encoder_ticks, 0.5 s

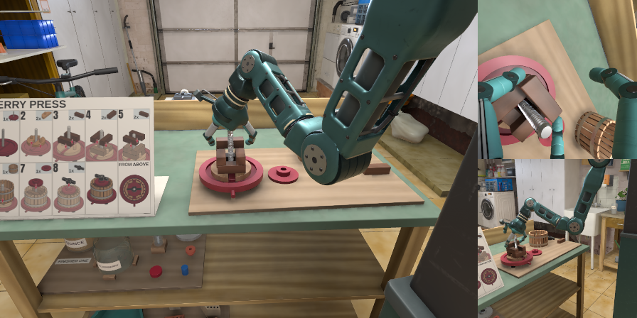R joints -17 12 109 24 -91 79, 539 150 147, 64 -8 -77, 27 -91 32, 102, tips 0 -59 152, 51 30 153, -52 30 152. Torso joints 736. Base. Camera -198 272 458, 86 -17 -47, -20 -98 0
1849,2181,3286,2319,1017,2949,102,0,-59,152,51,30,153,-52,30,152,736,0,0,2048

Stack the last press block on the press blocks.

1932,2201,3413,2399,885,3011,105,0,-61,152,53,31,153,-53,31,152,736,0,0,2048
